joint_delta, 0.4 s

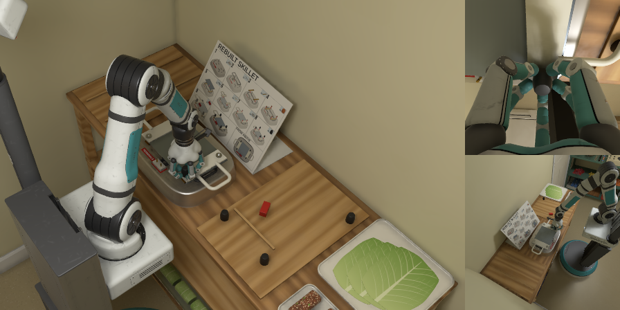R joints -27 20 130 0 30 167, 413 183 117, 0 0 -100, -77 -63 0, 29, tips 0 -23 145, 21 -7 145, 13 18 146, -13 18 146, -21 -7 145. Torso joints 774. Base. Camera -269 -794 1556, 44 49 -75, 77 -64 4

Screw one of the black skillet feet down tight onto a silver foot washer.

R499500500496501106501t500500501i501500500m500500500r500500500l499499500 B500500500
